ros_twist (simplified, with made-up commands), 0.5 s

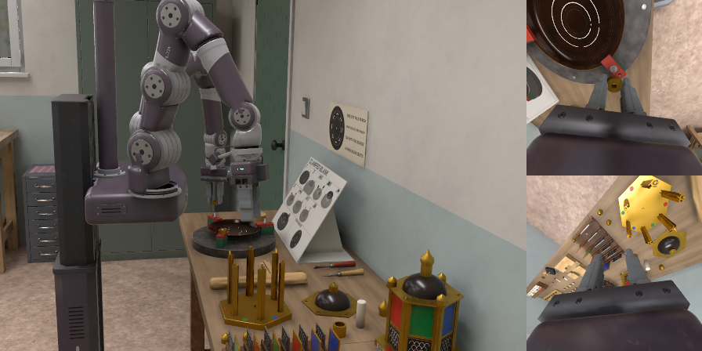R 271 -360 1107, 5 -16 -99, 51 85 -12, 40. L 283 345 951, 0 0 -100, -93 37 0, 27. Base. Camera 25 -1561 1470, 22 95 -22, 98 -21 3

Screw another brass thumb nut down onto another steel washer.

right_twist: {linear: {x: 0.001, y: 0.000, z: 0.000}, angular: {x: 0.00, y: 0.00, z: 0.00}}
right_gripper: {position: 0.040}
left_twist: {linear: {x: -0.001, y: -0.012, z: -0.056}, angular: {x: 0.00, y: 0.01, z: 0.01}}
left_gripper: {position: 0.000}
cmd_vel: {linear: {x: 0.000, y: 0.000}, angular: {z: 0.000}}
